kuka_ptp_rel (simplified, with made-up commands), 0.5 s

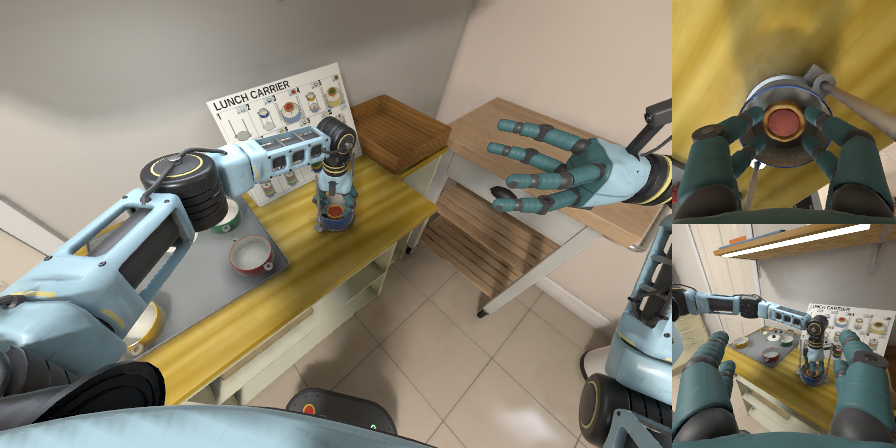R joints 25 26 11 113 -69 88 -127, 440 -156 354, 12 99 -7, 99 -13 -3, 112, tips 19 -66 131, 19 66 131, -19 66 131, -19 -66 131. L joints 80 14 -90 52 -96 82 -51, 594 110 43, 0 0 -100, 0 -100 0, 41, tips 19 29 131, 19 -28 131, -19 -28 131, -19 29 131. Torso joints 731. Base. Camera 129 14 564, 61 12 -78, 20 -98 0

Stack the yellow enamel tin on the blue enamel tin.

L: PTP_REL {A1 5.58, A2 1.83, A3 2.08, A4 3.79, A5 2.19, A6 6.18, A7 1.46}
L: GRIP(69.8)
L: SET_thumb({thumb_x 0.0, thumb_y 18.7, thumb_z 1.0})
L: SET_index({index_x 0.0, index_y -18.4, index_z -0.1})
L: SET_middle({middle_x 0.0, middle_y -18.5, middle_z 1.0})
L: SET_ring({ring_x 0.0, ring_y 17.7, ring_z 0.0})
